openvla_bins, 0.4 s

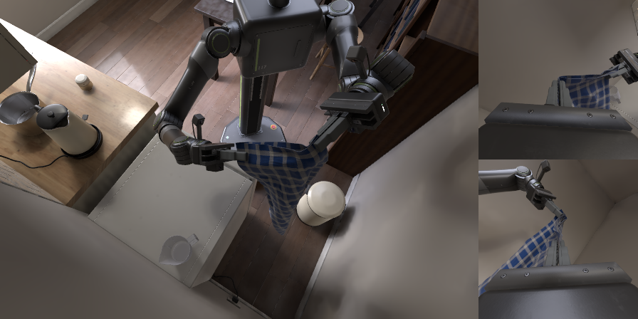R 13 -8 579, 80 8 -60, -60 12 -79, 2. L 148 -30 461, -72 68 -15, -42 -25 87, 3. Camera 1103, 1 -40 -92

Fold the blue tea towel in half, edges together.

80 102 86 178 110 105 0 101 122 109 151 97 160 0
